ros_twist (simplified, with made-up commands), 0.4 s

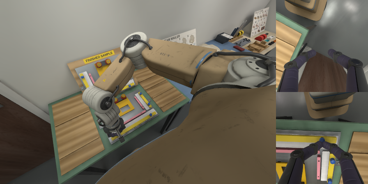R 272 -92 56, 0 0 -100, 19 98 0, 0, tips 0 -6 146, 0 7 147. L 297 298 150, 0 0 -100, -37 93 0, 26, tips 0 21 146, 0 -21 147. Base. Head -43 52. Camera 72 -50 633, 45 -42 -79, -68 -73 0

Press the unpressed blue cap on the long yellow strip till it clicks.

right_twist: {linear: {x: -0.001, y: 0.002, z: -0.037}, angular: {x: 0.00, y: 0.00, z: 0.00}}
right_gripper: {position: 0.000}
right_thumb: {thumb_x: 0.000, thumb_y: 0.004, thumb_z: -0.004}
right_index: {index_x: 0.000, index_y: -0.009, index_z: -0.004}
left_twist: {linear: {x: -0.001, y: 0.000, z: 0.000}, angular: {x: 0.00, y: 0.00, z: 0.00}}
left_gripper: {position: 0.026}
left_thumb: {thumb_x: 0.000, thumb_y: 0.000, thumb_z: 0.000}
left_index: {index_x: 0.000, index_y: 0.000, index_z: 0.000}
cmd_vel: {linear: {x: 0.000, y: 0.000}, angular: {z: 0.000}}
head: {pan: 0.00, tilt: 0.00}
